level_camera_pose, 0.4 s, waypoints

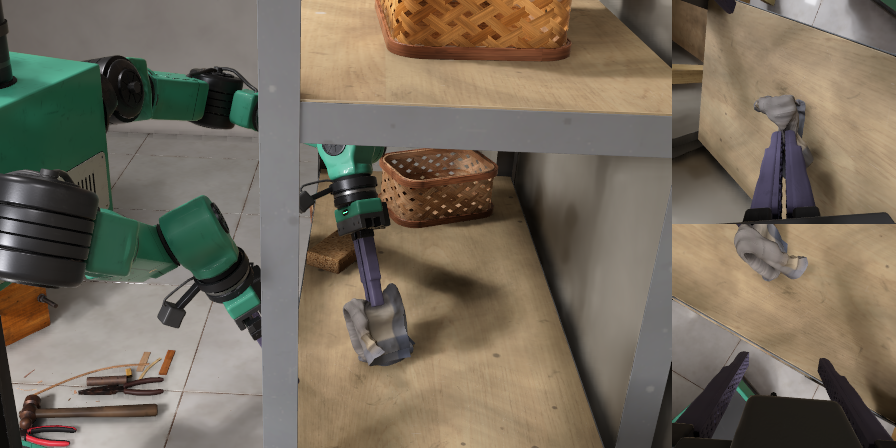R -59 667 947, 41 90 17, 38 0 -93, 80. L 72 643 1065, 20 83 -52, -38 55 74, 3. Camera 1312, 1 44 90, 100 -3 0
R485667487541590517538500407080 L518661516520583448462555574003

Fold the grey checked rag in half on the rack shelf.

R485667487541590516538500407080 L515669525521581445463559572004
